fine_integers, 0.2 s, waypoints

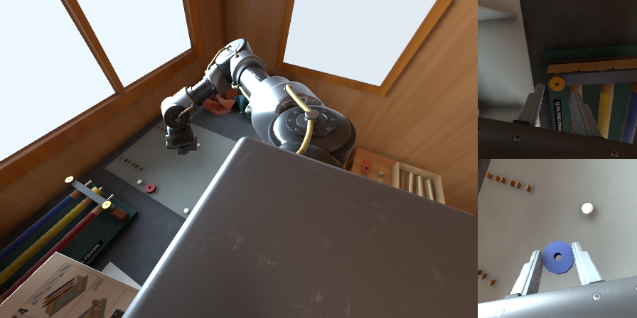R 534 -440 85, 41 -30 -86, -82 -53 -21, 42. L 601 236 171, 0 0 -100, 94 -34 0, 37. Base. Head -64 53. Camera 83 -67 705, 26 -55 -80, -90 -44 0
53367,-44010,8475,25787,-15020,8117,4182,60074,23597,17127,-25699,-17974,6,3711,0,0,0,-11199,9194

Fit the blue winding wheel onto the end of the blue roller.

55986,-40386,9397,26819,-16647,7107,3183,60064,23600,17143,-25723,-17954,5,3711,-2,0,-3,-11195,9193
